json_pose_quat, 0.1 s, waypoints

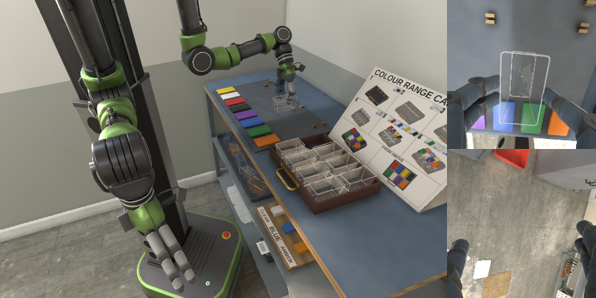R 294 -427 174, 46 -32 -83, 69 -47 56, 126, tips 0 -75 146, 12 74 147, -12 74 147. L 382 404 123, -1 1 -100, 60 -80 -2, 45, tips 0 31 145, 12 -31 146, -12 -31 146. Base. Camera 513 -628 643, -31 73 -60, 94 33 -9
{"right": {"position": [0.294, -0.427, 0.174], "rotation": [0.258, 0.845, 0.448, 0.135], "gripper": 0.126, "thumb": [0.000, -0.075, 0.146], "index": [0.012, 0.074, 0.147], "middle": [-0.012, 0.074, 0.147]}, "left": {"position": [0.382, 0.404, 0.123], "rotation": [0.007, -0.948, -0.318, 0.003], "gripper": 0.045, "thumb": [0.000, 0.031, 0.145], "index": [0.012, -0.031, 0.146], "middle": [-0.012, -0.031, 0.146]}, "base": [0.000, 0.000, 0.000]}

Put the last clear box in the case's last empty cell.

{"right": {"position": [0.294, -0.426, 0.174]}, "left": {"position": [0.424, 0.348, 0.126], "rotation": [0.016, -0.948, -0.318, 0.005], "gripper": 0.031, "thumb": [0.000, 0.022, 0.142], "index": [0.012, -0.022, 0.144], "middle": [-0.012, -0.023, 0.144]}}
